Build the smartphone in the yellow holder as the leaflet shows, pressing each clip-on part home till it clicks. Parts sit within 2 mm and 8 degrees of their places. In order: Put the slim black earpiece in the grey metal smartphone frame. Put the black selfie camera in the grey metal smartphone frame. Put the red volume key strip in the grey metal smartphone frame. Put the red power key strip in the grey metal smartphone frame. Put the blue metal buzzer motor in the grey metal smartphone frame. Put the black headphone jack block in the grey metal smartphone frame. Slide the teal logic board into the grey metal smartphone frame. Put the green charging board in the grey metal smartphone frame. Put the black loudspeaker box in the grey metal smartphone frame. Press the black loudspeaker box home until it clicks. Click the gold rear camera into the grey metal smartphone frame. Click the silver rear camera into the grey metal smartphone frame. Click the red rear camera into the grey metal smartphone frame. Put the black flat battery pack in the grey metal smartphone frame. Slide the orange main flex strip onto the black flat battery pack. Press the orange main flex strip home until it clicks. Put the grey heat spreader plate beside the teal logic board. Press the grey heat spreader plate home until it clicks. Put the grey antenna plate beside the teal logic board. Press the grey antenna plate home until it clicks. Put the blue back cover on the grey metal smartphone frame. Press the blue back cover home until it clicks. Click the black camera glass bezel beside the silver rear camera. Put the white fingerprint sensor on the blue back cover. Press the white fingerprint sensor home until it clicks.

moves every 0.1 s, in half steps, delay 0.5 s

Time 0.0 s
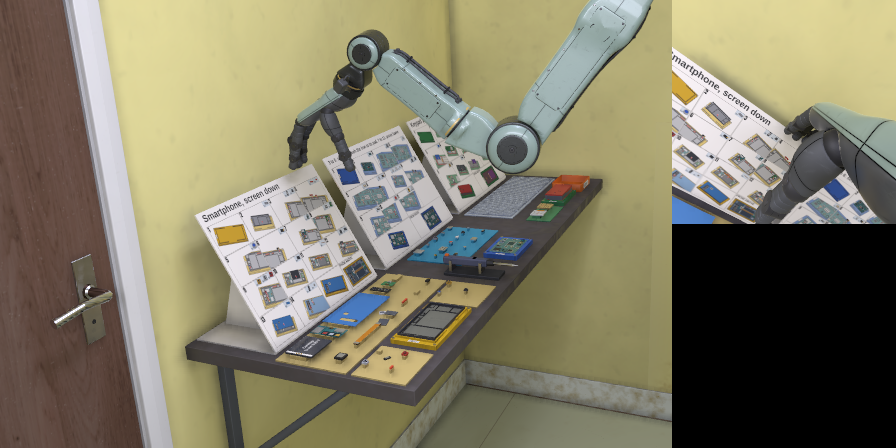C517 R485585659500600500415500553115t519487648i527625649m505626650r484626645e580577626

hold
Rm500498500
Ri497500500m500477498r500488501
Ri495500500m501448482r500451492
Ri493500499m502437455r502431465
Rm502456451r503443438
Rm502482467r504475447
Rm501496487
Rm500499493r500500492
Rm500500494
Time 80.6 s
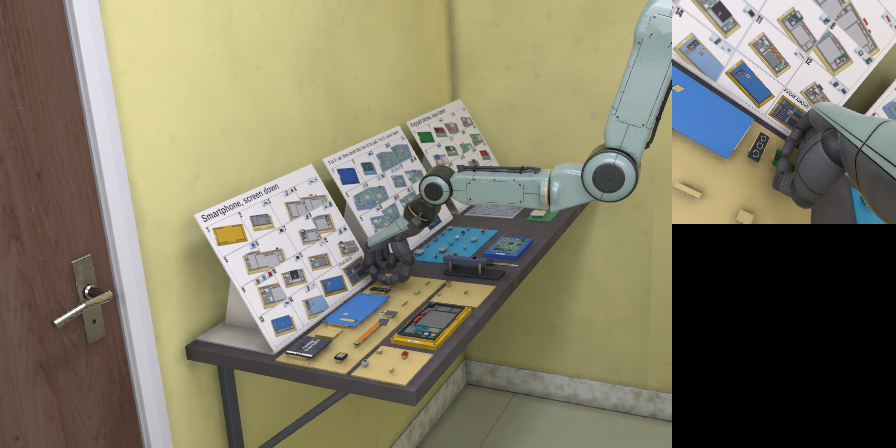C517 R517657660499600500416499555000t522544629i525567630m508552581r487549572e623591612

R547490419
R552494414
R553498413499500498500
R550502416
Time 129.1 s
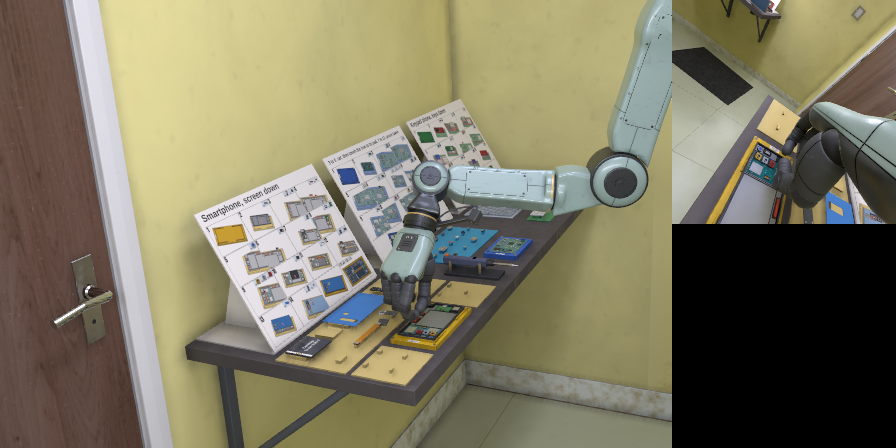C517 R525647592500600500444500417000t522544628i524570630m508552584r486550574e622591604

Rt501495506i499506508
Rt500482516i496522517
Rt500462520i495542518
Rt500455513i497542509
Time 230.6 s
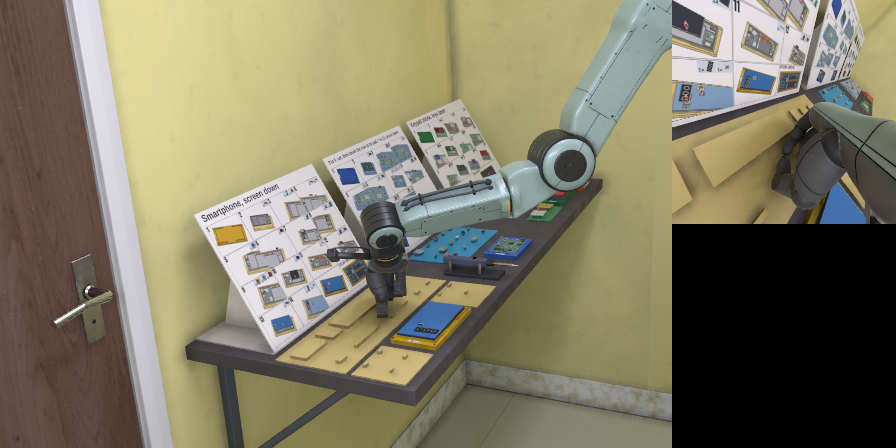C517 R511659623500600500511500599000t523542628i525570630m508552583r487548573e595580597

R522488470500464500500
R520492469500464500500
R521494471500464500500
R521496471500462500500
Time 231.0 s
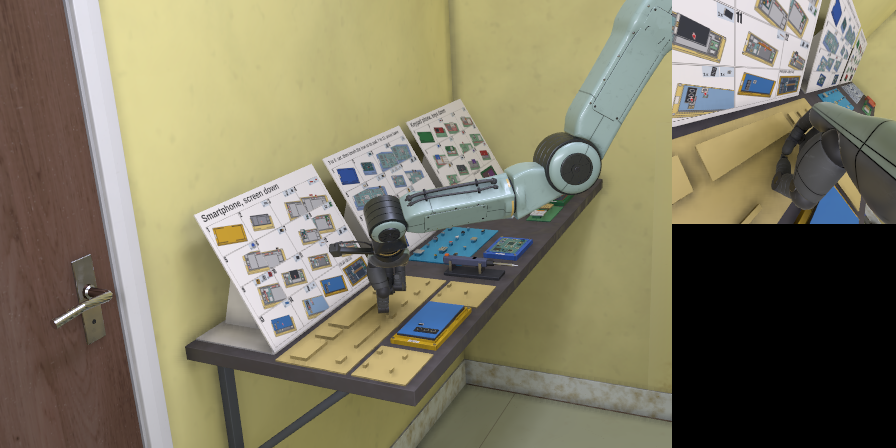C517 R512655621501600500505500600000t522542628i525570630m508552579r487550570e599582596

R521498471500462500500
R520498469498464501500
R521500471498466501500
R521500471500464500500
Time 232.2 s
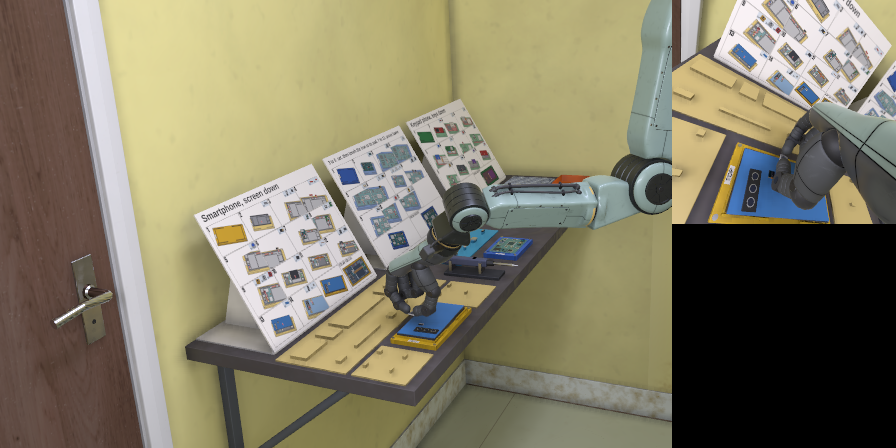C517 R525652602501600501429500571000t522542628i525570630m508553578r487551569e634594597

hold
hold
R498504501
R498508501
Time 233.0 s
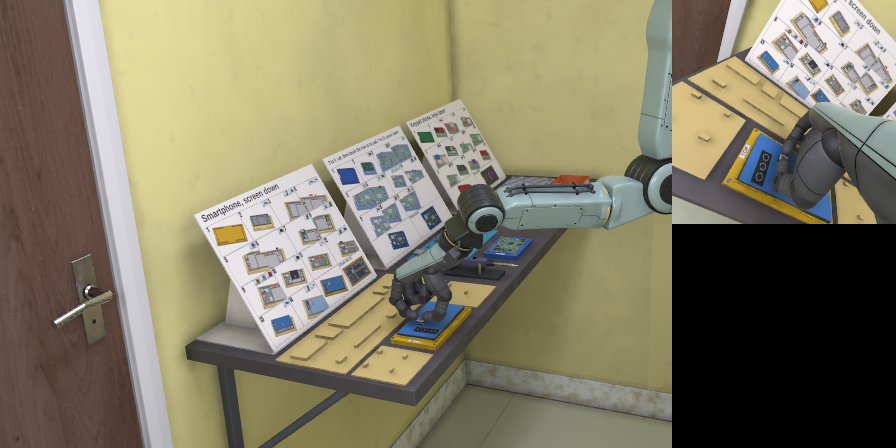C517 R528653598500600500418500558000t522542628i525570630m508553578r487551569e640595598

R500502500
hold
R500500500
hold
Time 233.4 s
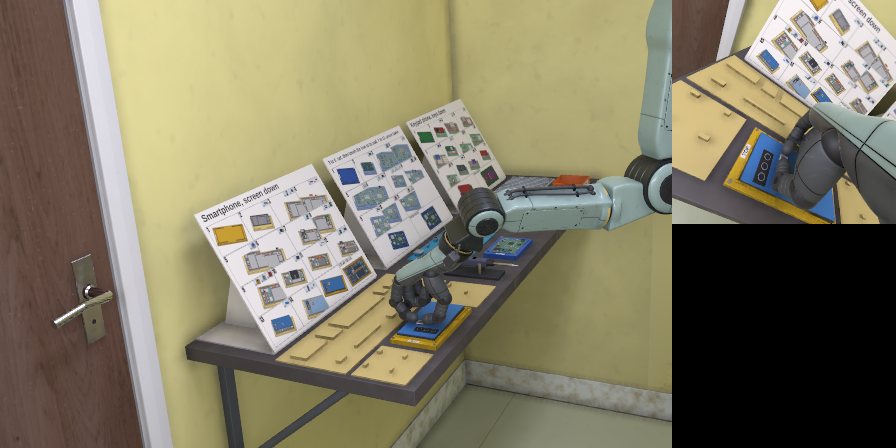C517 R528654598500600500419500558000t522542628i525570630m508553578r487551569e640595598

Rt501503499i500498499m500501499
Rt500501500i500499500m500500499
Rt500499500i500501500m500499500
Rm500499501
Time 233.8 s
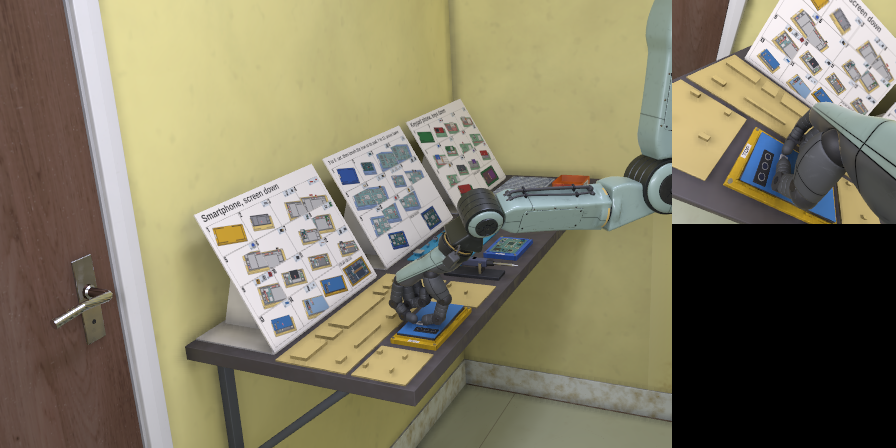C517 R528655598500600500419500558000t522542628i525570630m508553578r487551569e640595598

Rt500498500i500502500
Rm500500505r500499504
Ri500502500m500500507r500499506
Rt500499500m500500507r500498508
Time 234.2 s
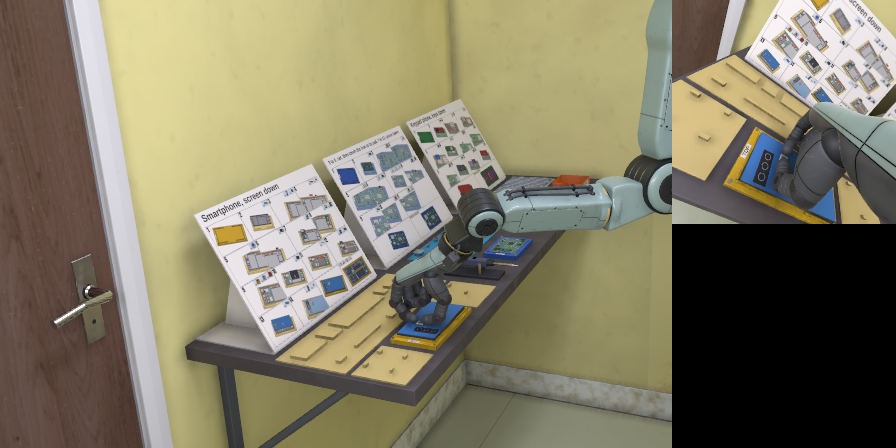C517 R528655598500600500419500558001t522542629i524570630m508553577r487551569e640595598

Rm500500506r500499506
Rm500500505r500499504
Ri499500500r500500502
R500498500
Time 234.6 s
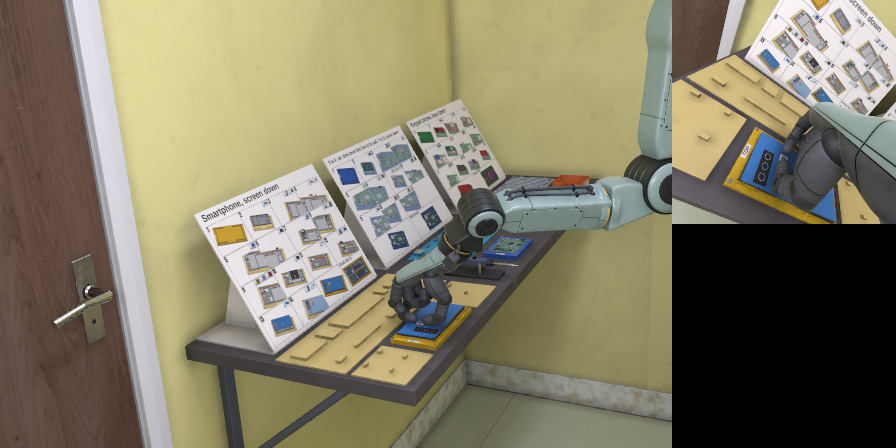C517 R528655598500600500419500558003t522540628i524572630m508552582r487550573e640595598

R500492500r500500501
R500486500
R501490502
R501498504
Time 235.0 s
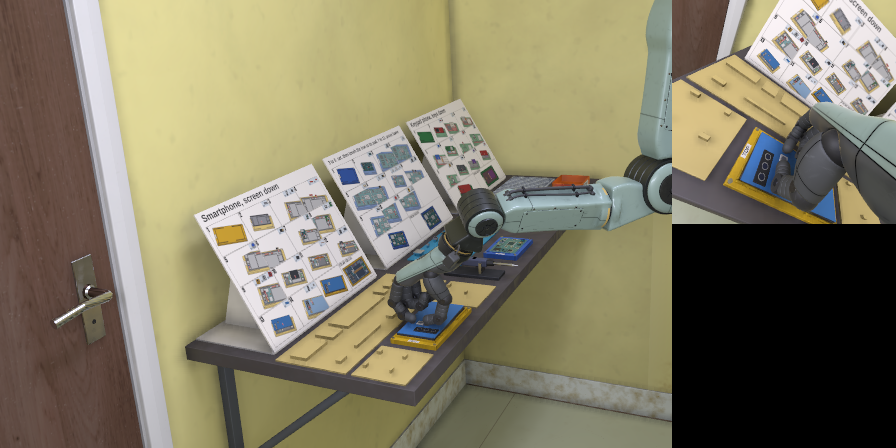C517 R528655598500600500419500558004t522540628i524573630m508552589r487548579e640595598

hold
hold
Rt500501500i500499500
Rt500505500i501496500
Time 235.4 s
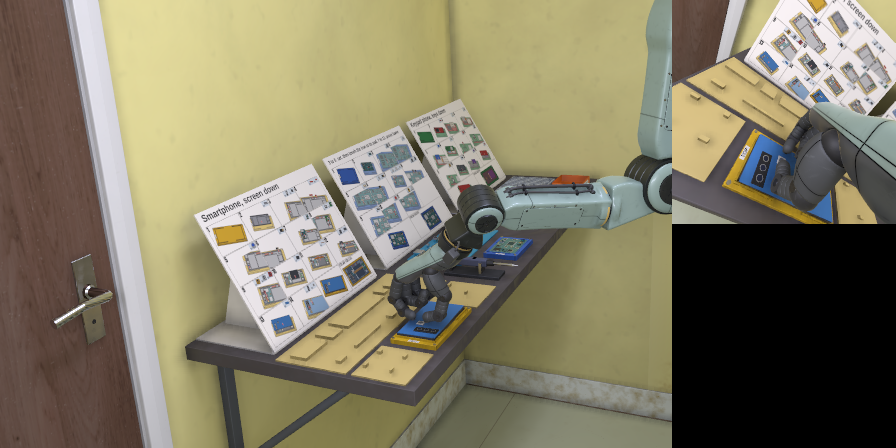C517 R527653598500600500419500558004t522539628i524573630m508552589r487548580e640595598

Rt500502499i500498499m500500499r500500499
Rt500500501i500499500m500500501r500501500
Rt500501501i500498501m500500501
Rt500501500i500499500m499500500r500500499
Ri500499500r500499500
Rt500501499i500499499
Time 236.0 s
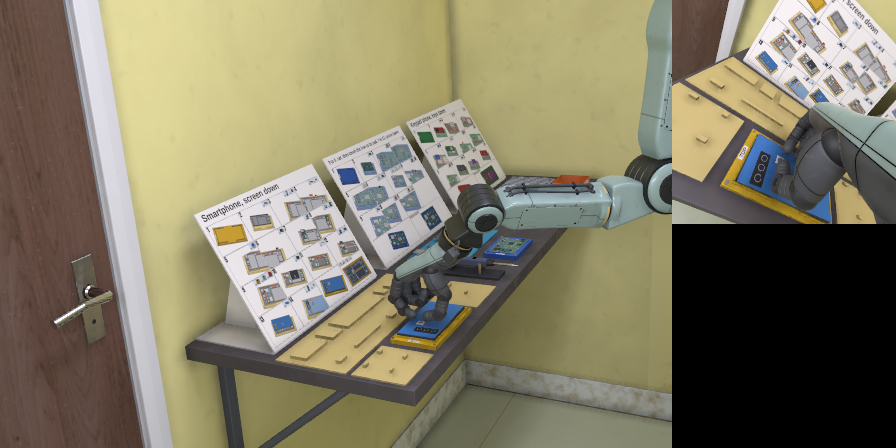C517 R528653598500600500419500558002t522541628i524572630m508552589r487548580e640595598

Rt500503499i500497499m500500498r500500499
Rt500499500i500500501m501500500r500501500
Rt500502500i500498500m500500499r500500499
Rt500500501i500501501m500500502r500500501
hold
R500502500i500501500
R500504500
R500506500
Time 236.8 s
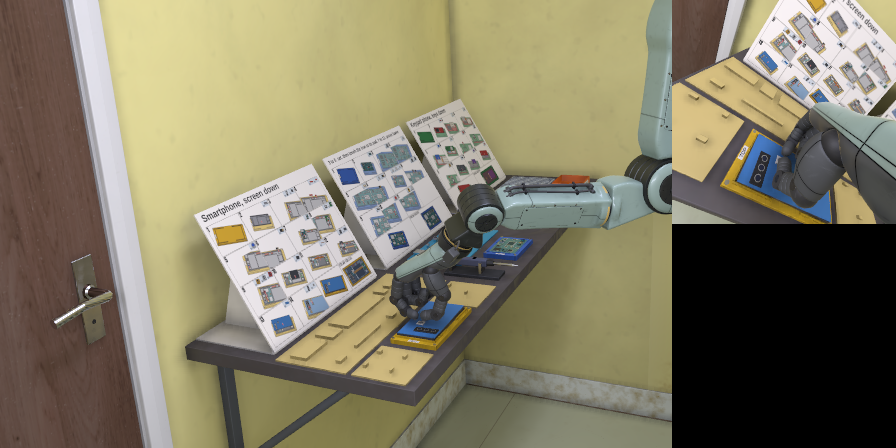C517 R528653598500600500419500558000t522544628i524568630m508552588r487549579e640595598

R500506500
R500504500
R500506500
R500508500
R502512501
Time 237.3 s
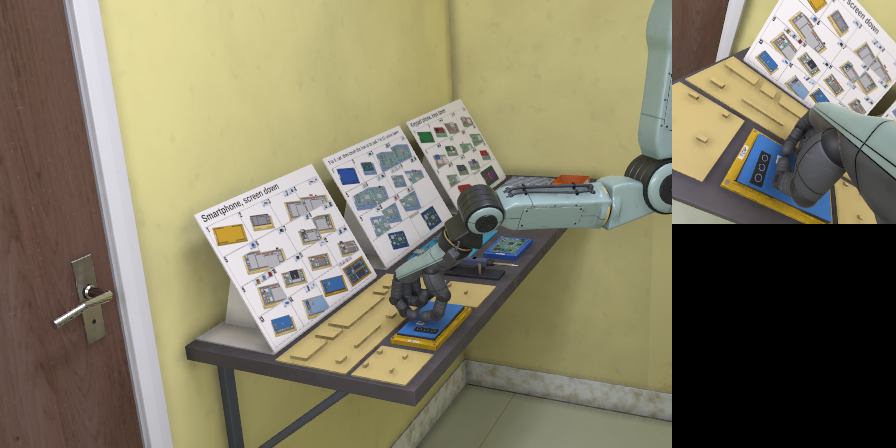C517 R528653598500600500419500558000t522544629i525569631m508552590r487548580e640595598

R502516501t500499500
R504520501t500499501
R504520501t500499501
R504520501t500502500i500498500m500500498r500500499
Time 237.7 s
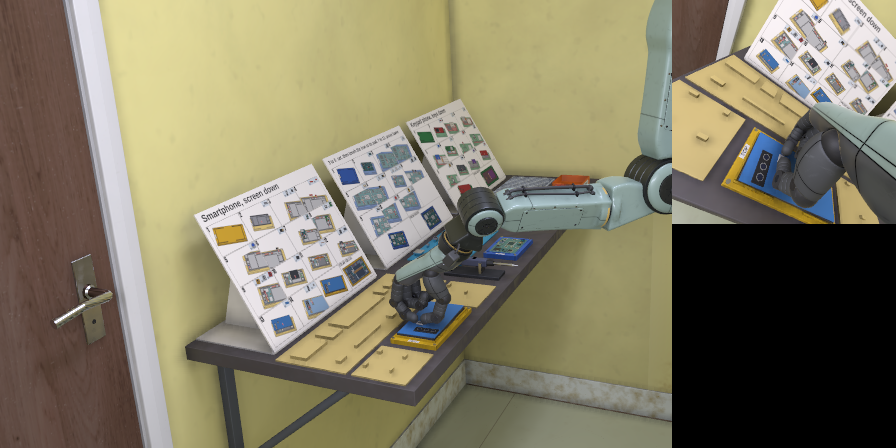C517 R528654598500600500419500558000t522544629i525569630m508552590r487548580e640595598

Rt500503500i500497500m500499496r500500496
R502512499
R502504499m500500496r500500496
R502498499m500500496r500500497
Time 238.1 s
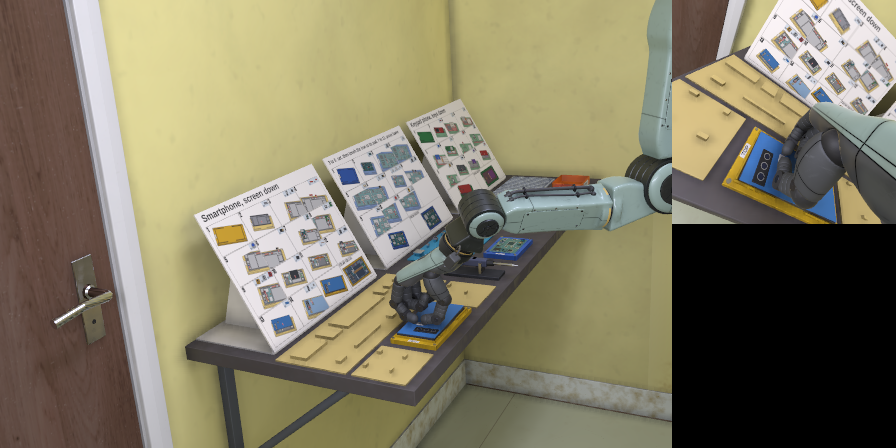C517 R528655598499600500419499558000t522544627i525569629m508552590r487548580e640594598

R502492499m500500496r500500497
R500488500i500498499m500500496r500501497
R500488500t500497501i500502501m500501507r500500507
Rr500499507
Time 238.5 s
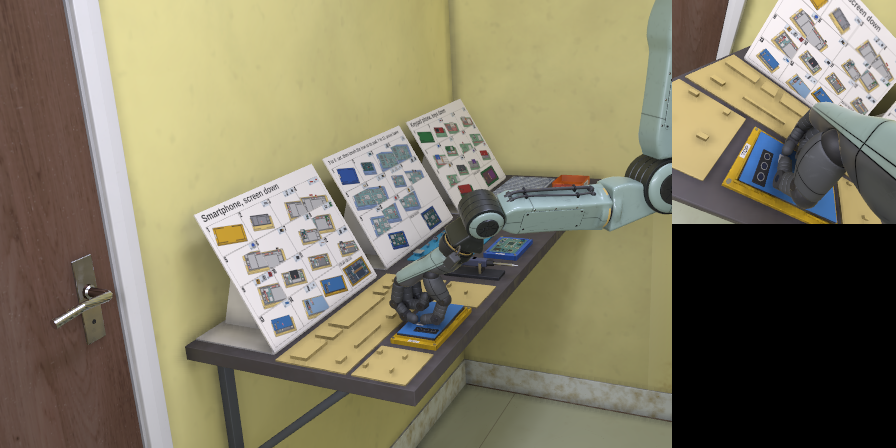C517 R528655598499600500419499558000t522545627i525568629m508551586r487549576e640595598

Rr500500506
Rt500499501
hold
R500498500t500498500i499502500
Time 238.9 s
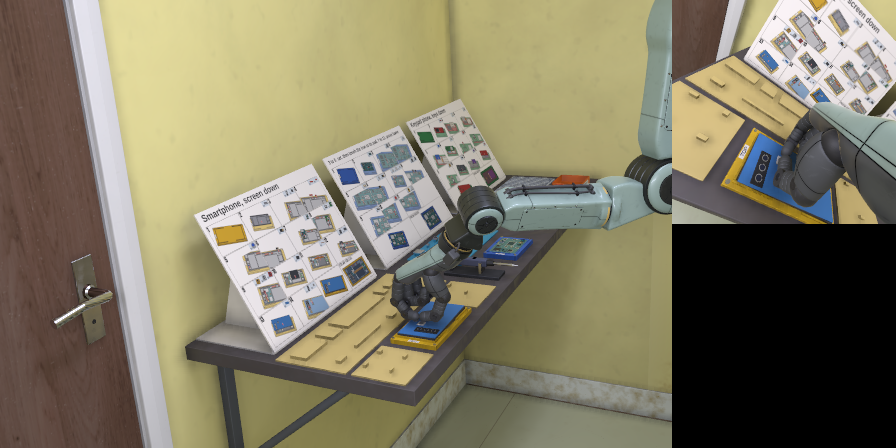C517 R528653598500600500419500558000t522547627i525566629m508552581r487549572e640595598

R500496500t500495500i499506500
R500492500t500492500i499509500
R503486503t500490500i499510500
R506482507t500489500i498510500
R509478510500498500500t500489500i498510500
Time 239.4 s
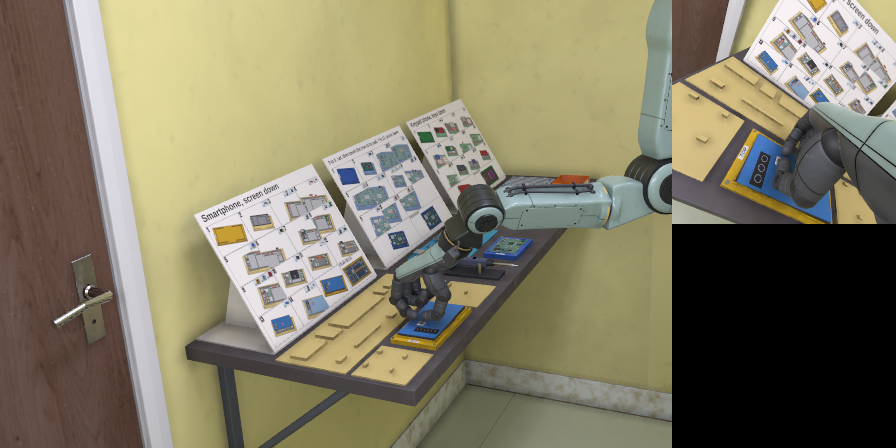C517 R528653598500600500419500558000t522544629i525568630m508552589r487549580e640595598

R512476513t499489503i498511502
R516474518500496500500t498489509i498510508
R519470521t497489513i498507511
R523466522500496500500t499491514i499505513
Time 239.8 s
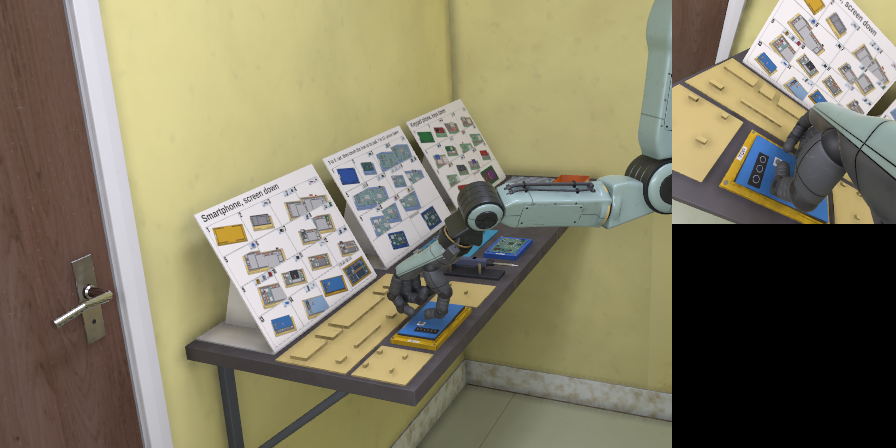C517 R528651599500600500419500558010t522536628i524578630m508553590r487549580e640595598

R524464524500496500500
R524466526499496498500i499504505
R524466526501496498500i500503502
R521470523502496499500
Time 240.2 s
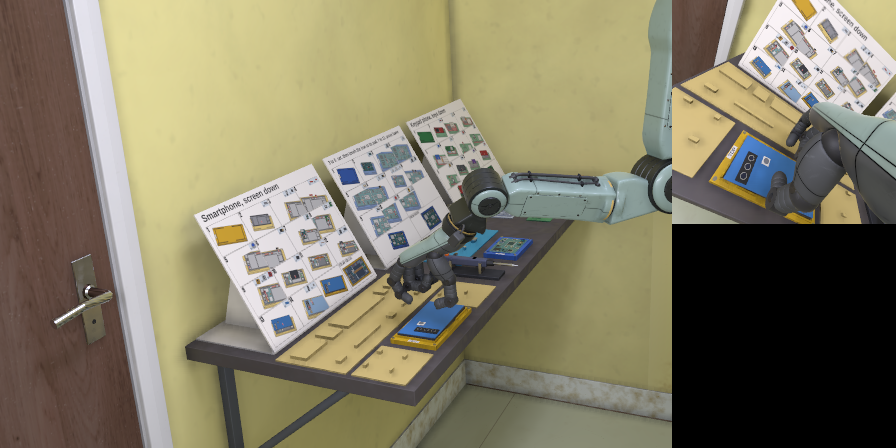C517 R531645602500600500417500556034t521520635i521593637m508553590r487549580e645595599

R519474521500498500500t499499500
R518478518500498500500t500498501
R515480516500498500500
R512484513500498500500
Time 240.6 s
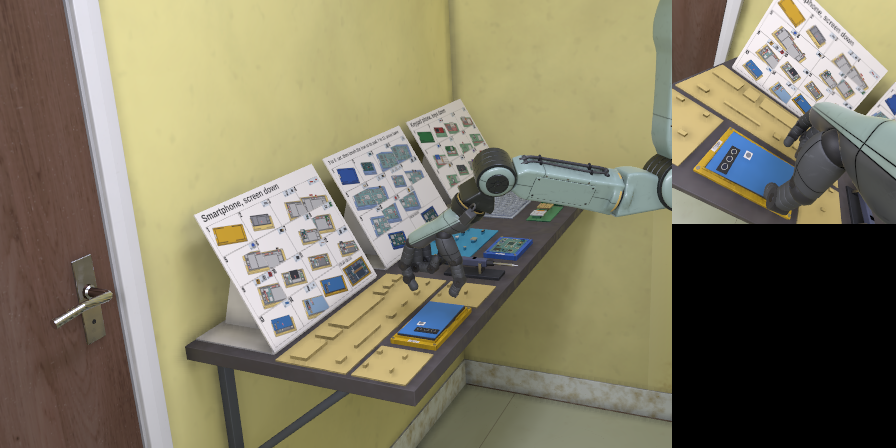C517 R536638607500600500416500554044t520512646i520598647m508553590r487549580e648595600

R512486511499498498500
R509490508
R506492507502498499500
hold
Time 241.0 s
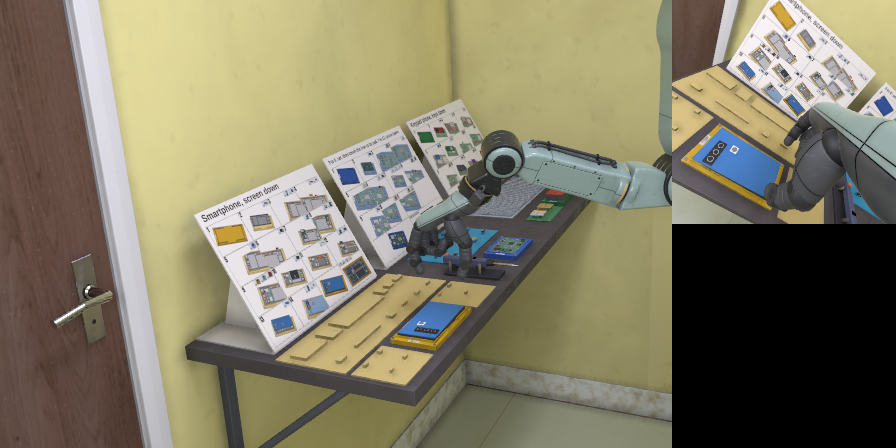C517 R541631612500600500414500552046t520511647i520600648m508553590r487549580e653595600

R501498502500500500500
hold
hold
hold
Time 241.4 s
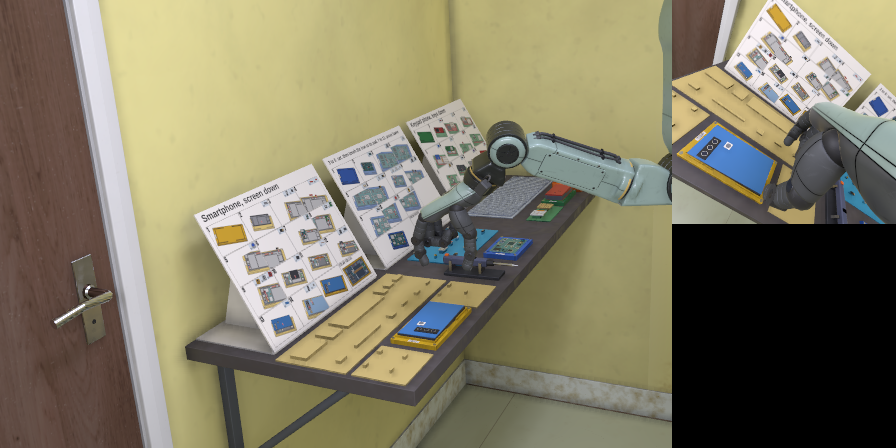C517 R543629614500600500414500551046t520511648i520600648m508553590r487549580e654595599

hold
hold
hold
hold
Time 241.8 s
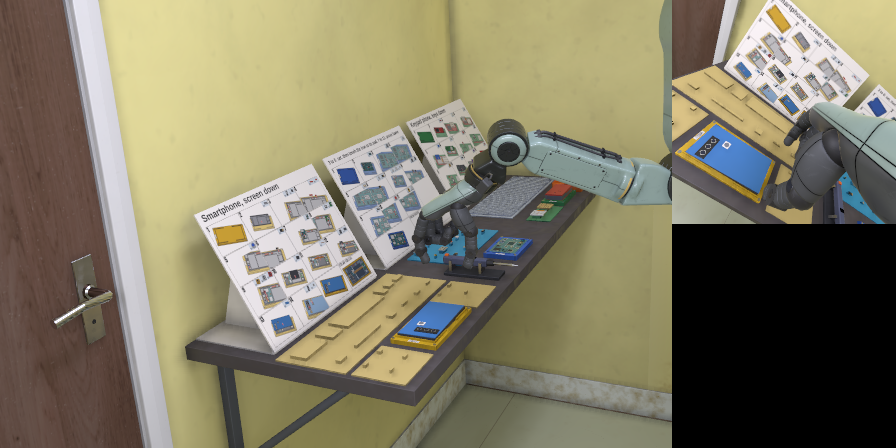C517 R543628615500600500414500550046t520511648i520600648m508553590r487549580e654595599

hold
hold
hold
hold
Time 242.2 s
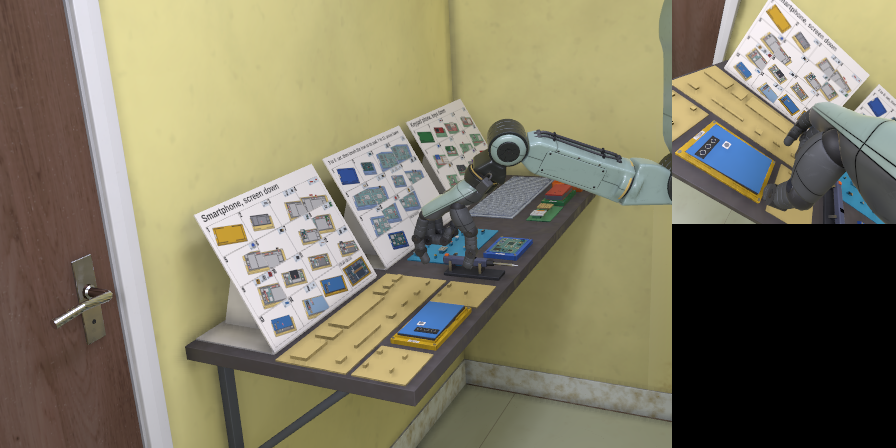C517 R543628615500600500414500550046t520511648i520600648m508553590r487549580e654595599

hold
hold
hold
hold
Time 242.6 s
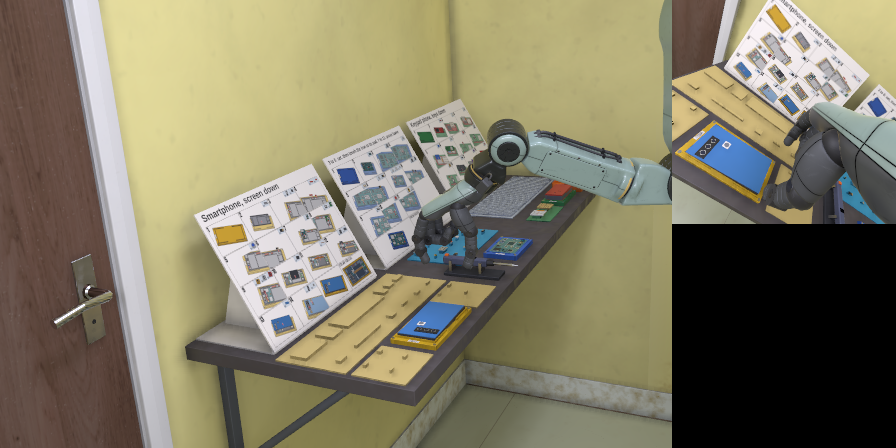C517 R543628615500600500414500550046t520511648i520600648m508553590r487549580e654595599

done
